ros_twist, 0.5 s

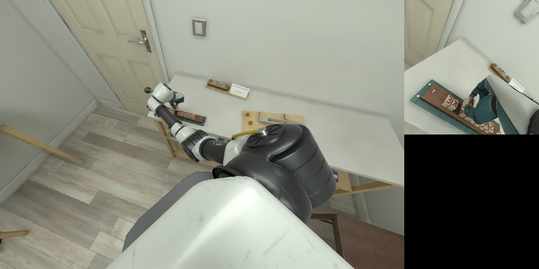R 588 -333 83, 0 0 -100, 49 -87 0, 7, tips 15 32 124, 15 64 125, 7 44 63, -10 42 56, -22 41 51. Base. Head -43 58. Camera 45 -49 708, 38 -36 -85, -68 -73 0

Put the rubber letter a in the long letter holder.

twist: {linear: {x: -0.003, y: 0.000, z: -0.002}, angular: {x: 0.00, y: 0.00, z: 0.00}}
gripper: {position: 0.000}
thumb: {thumb_x: 0.000, thumb_y: 0.000, thumb_z: 0.000}
index: {index_x: 0.000, index_y: 0.000, index_z: 0.000}
middle: {middle_x: 0.000, middle_y: 0.000, middle_z: 0.000}
ring: {ring_x: 0.000, ring_y: 0.000, ring_z: 0.000}
little: {little_x: 0.000, little_y: 0.000, little_z: 0.000}
cmd_vel: {linear: {x: 0.000, y: 0.000}, angular: {z: 0.000}}
head: {pan: 0.00, tilt: 0.00}
